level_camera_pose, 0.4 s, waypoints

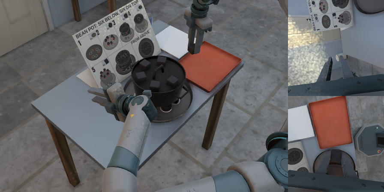R 216 835 1043, 1 100 0, 47 0 -88, 37. L -179 813 747, -68 41 61, 30 91 -27, 28. Base. Camera 1040, 0 74 67, 100 0 0
R554709511501600500547500412037 L455703437432541561530591473028 B500500500

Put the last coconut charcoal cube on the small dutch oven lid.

R535715493500600500532500405027
